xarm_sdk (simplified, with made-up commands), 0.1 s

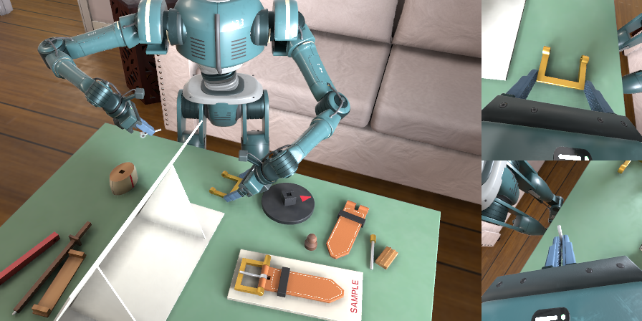R 311 -215 91, -23 55 -81, 93 38 -1, 5. L 484 61 16, -30 -62 -73, -90 44 0, 90. Base. Camera 1421 81 979, -74 -1 -67, -1 100 0
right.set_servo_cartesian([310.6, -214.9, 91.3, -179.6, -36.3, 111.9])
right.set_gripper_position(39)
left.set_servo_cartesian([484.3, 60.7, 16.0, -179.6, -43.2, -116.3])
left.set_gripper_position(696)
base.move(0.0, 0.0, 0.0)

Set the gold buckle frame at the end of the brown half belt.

right.set_gripper_position(0)
left.set_servo_cartesian([483.9, 61.6, 37.0, -179.6, -43.2, -115.8])
left.set_gripper_position(619)
base.move(0.0, 0.2, 0.0)
